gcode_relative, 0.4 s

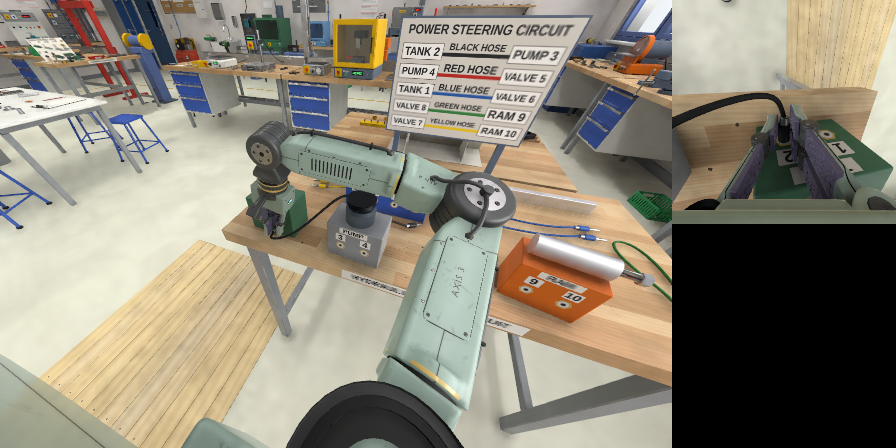R 581 347 57, 5 20 -98, -1 98 20, 14. Base. Head 22 42. Camera 232 31 471, 69 27 -67, 37 -93 0

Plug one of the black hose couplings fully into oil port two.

G91 G1 X-4.2 Y0.5 Z0.0 A0.3 B-0.2 C0.1 S32.6
M100 (base) 0.3 0.0 -0.1
